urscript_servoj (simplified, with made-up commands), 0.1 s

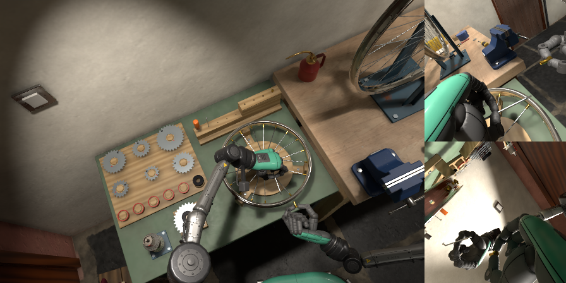R joints 63 38 -107 119 -68 -53 24, 434 56 199, 97 12 22, -13 99 1, 0, tips 18 34 106, 19 55 108, 6 44 65, -10 43 57, -22 41 52. L joints 96 34 -112 64 -26 62 108, 536 91 162, -19 -21 -96, -13 97 -19, 0, tips 18 -38 106, 19 -51 108, 7 -45 65, -10 -43 57, -22 -42 52. Torso joints 330. Base. Camera 246 221 1181, 40 6 -91, -12 -99 -11
right: servoj([1.0940, 0.6719, -1.8623, 2.0767, -1.1826, -0.9168, 0.4138])
right: rq_move(255)
right: set_thumb([0.018, 0.034, 0.106])
right: set_index([0.019, 0.055, 0.108])
right: set_middle([0.006, 0.044, 0.065])
right: set_ring([-0.010, 0.043, 0.057])
right: set_little([-0.022, 0.041, 0.052])
left: servoj([1.6694, 0.5868, -1.9462, 1.1191, -0.4590, 1.0839, 1.8824])
left: rq_move(255)
left: set_thumb([0.018, -0.038, 0.106])
left: set_index([0.019, -0.051, 0.108])
left: set_middle([0.007, -0.045, 0.065])
left: set_ring([-0.010, -0.043, 0.057])
left: set_little([-0.022, -0.042, 0.052])
set_torso([0.330])
set_base([0.000, 0.000, 0.0000])

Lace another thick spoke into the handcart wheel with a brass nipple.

right: servoj([1.0116, 0.5814, -1.8878, 1.9510, -1.2476, -0.9766, 0.4477])
right: set_thumb([0.018, 0.039, 0.105])
right: set_index([0.020, 0.052, 0.106])
right: set_ring([-0.011, 0.042, 0.057])
right: set_little([-0.021, 0.040, 0.052])
left: servoj([1.5920, 0.5712, -1.9342, 1.0704, -0.4418, 1.0626, 1.8138])
left: set_thumb([0.018, -0.042, 0.104])
left: set_index([0.019, -0.049, 0.106])
left: set_little([-0.021, -0.041, 0.052])
set_base([0.000, 0.000, -0.0001])
